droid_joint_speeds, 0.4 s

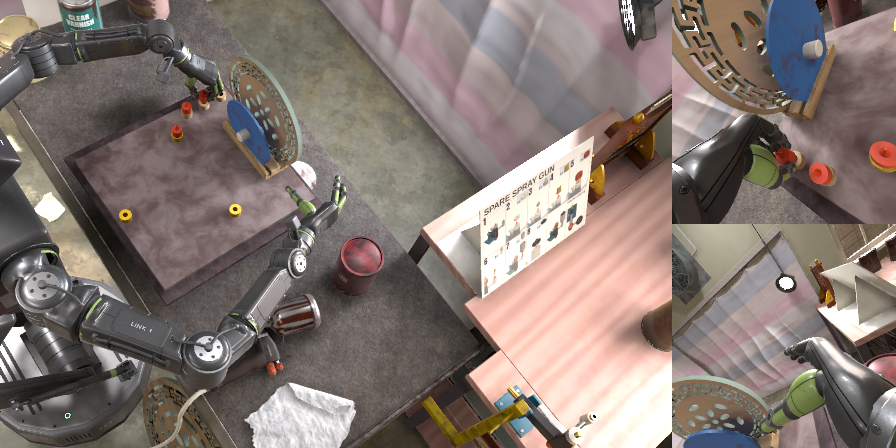R joints 87 59 -101 83 -131 -7 -62, 663 -250 1073, 39 89 -24, 92 -38 9, 96, tips 15 -12 123, 21 106 124, 4 106 125, -13 107 122, -28 104 102. L joints 67 35 -58 69 73 -63 -13, 636 194 923, 0 1 -100, -78 63 0, 19, tips 15 -32 124, 21 -65 125, 4 -66 125, -12 -61 122, -28 -63 110. Torso joints 421. Base. Camera 39 -782 2452, 39 27 -88, 79 -59 17

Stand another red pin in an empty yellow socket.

[0.00, 0.00, 0.00, 0.00, 0.00, 0.00, 0.00, 0.00, 0.000, 0.000, 0.000, 0.000, 0.000, 0.000, 0.000, 0.000, 0.000, 0.000, 0.000, 0.000, 0.000, 0.000, 0.000, 0.16, 0.04, 0.04, 0.29, -0.03, -0.25, 0.29, 0.97, 0.000, -0.003, -0.001, -0.001, 0.003, -0.001, 0.000, 0.000, 0.000, 0.000, 0.003, 0.000, 0.000, 0.002, 0.000, 0.000, 0.000, 0.000, 0.000]
